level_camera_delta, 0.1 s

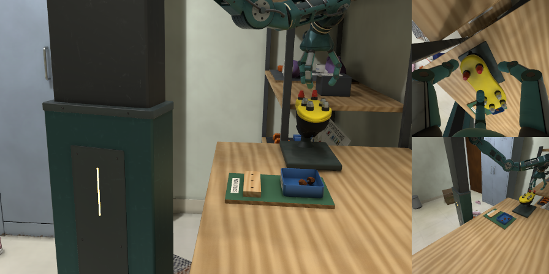R 338 165 1325, 5 100 2, 45 -1 -89, 81, tips 0 -55 153, 40 23 153, -39 23 153. Base. Camera 1207, 0 25 97, 100 -1 0

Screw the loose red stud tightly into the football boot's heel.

R499501500500485499482t500508500i489494500m510494500 B500500500
